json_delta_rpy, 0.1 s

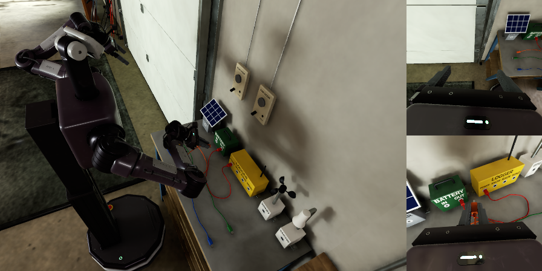R 524 -76 988, 76 -31 -57, -37 -93 0, 15. L 272 504 1232, 63 -3 -77, -10 -99 -4, 110. Base. Camera 99 -764 1909, 34 60 -73, 90 -43 7

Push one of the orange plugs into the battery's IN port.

{"right": {"position": {"x": 3.1, "y": 22.6, "z": -8.1}, "rotation": {"roll": -0.1, "pitch": 0.0, "yaw": 3.1}, "grip": 0.00}}
